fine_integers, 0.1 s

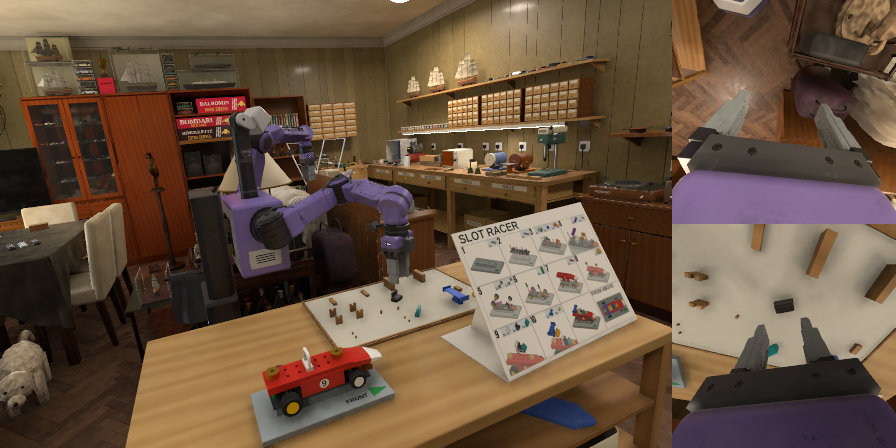R 347 -512 87, 0 0 -100, 89 46 0, 46. L 418 404 288, 0 0 -100, 0 100 0, 94. Base. Camera -164 -1340 492, 36 90 -24, 91 -39 -9
34681,-51189,8710,-16306,-26815,25,4629,41755,40400,28778,-3,-31415,-6,9400,0,0,0

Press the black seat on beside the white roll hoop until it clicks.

34947,-50974,8096,-16344,-26797,-4,4629,41747,40361,28799,-3,-31416,-4,9400,-22,3,3
